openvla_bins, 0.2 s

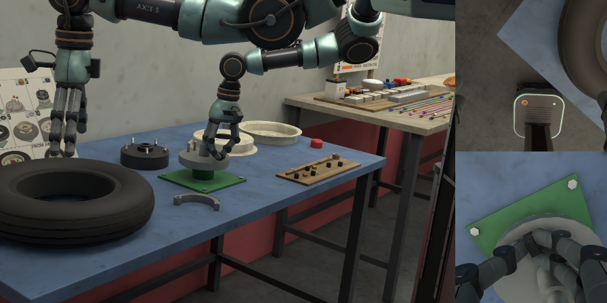R -22 4 1609, -15 96 24, -86 -1 -51, 2, tips 0 -11 145, 12 9 147, -12 7 146. L -260 -27 1015, -9 96 27, -3 -27 96, 126, tips 0 75 145, 12 -74 147, -12 -74 147. Base. Camera 528, 9 -96 -27

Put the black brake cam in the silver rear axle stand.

128 128 128 128 128 128 0 128 126 129 128 131 130 128 128 128 128 128 128 128 128 128 255 128 128 128 128 128 128 128 128 128 128 128 128
